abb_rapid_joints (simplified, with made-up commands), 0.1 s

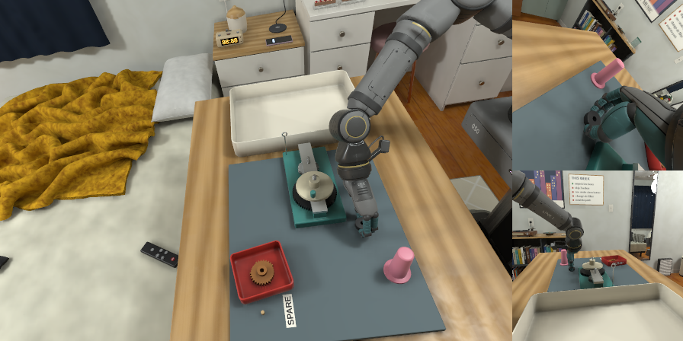R joints 32 63 52 89 -12 44 -85, 495 140 29, 0 0 -100, -4 100 0, 23, tips 13 23 104, 20 58 105, 5 58 105. Torso joints 545. Base. Camera 669 484 634, 6 -66 -75, -99 7 -14
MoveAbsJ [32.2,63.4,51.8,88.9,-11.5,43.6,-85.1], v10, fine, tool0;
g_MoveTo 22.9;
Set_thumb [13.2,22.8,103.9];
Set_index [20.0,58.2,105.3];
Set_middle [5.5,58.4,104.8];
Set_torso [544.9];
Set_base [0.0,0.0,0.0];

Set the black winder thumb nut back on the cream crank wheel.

MoveAbsJ [32.3,63.0,52.1,88.9,-11.4,44.2,-85.1], v20, fine, tool0;
g_MoveTo 6.6;
Set_thumb [15.7,49.1,93.4];
Set_index [18.1,44.6,100.8];
Set_middle [4.4,45.1,99.5];
